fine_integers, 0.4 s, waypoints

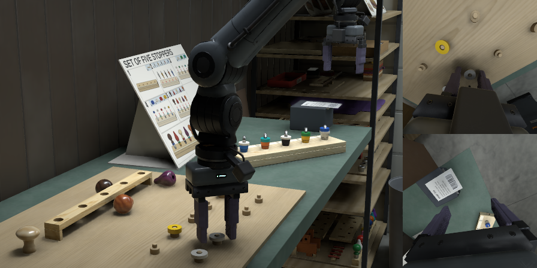R 359 -330 202, 0 0 -100, -96 26 0, 94. L 357 580 30, 0 0 -100, -74 -67 0, 41. Base. Camera -46 1482 439, 42 -88 -23, -90 -43 -1
35943,-33012,20150,19038,-24974,-9,9400,35736,58019,3017,-28740,12680,-6,4075,0,0,0

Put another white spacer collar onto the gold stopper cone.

35937,-32966,20069,19060,-24990,12,9400,35737,58018,3055,-28792,12614,-20,75,34,-3,0
